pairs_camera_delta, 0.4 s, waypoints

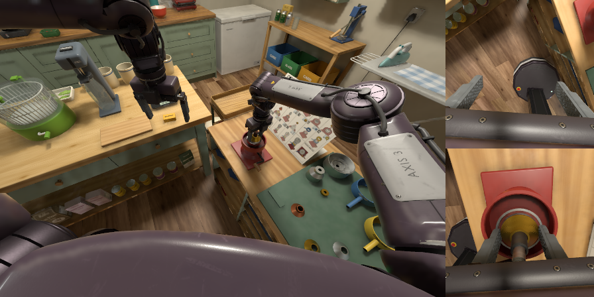R 159 -60 731, 0 59 81, 88 -38 28, 56. L -171 -102 466, 0 59 81, 99 10 -7, 110. Base. Camera 692, 0 -58 -81

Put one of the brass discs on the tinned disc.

R: position x=+0 y=+3 z=+3 rotation rx=+0.1 ry=+0.0 rz=+0.0 grip=-9 | L: position x=+0 y=+0 z=+0 rotation rx=+0.1 ry=+0.0 rz=+0.0
